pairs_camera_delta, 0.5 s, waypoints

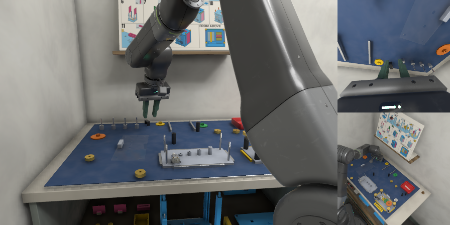R -70 4 773, -16 82 55, -90 11 -42, 26. Base. Camera 1074, 0 -97 -25

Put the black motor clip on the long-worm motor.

position x=-16 y=+3 z=+77 rotation rx=+5.9 ry=-6.8 rz=+1.5 | base forward=+0 left=+0 turn_left=+0.0
